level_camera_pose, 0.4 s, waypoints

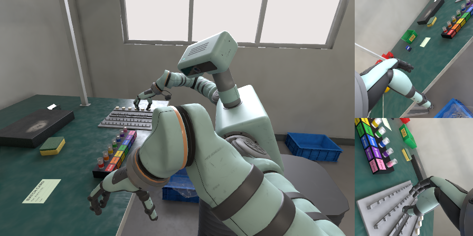R -173 389 903, -24 94 22, -95 -18 -27, 32, tips 13 14 104, 20 59 105, 5 59 105. L -87 301 236, 0 100 0, 98 0 -20, 81, tips 13 10 103, 18 -89 104, 3 -90 105. Base. Camera 494, 1 44 90, 100 -1 0
R457597476476594522405482473032t500500500i500500500m500500500 L478575309500600500598500480081t500500500i500500500m500500500 B500500500

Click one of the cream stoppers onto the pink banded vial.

R465602507495600507401494513026t500504500
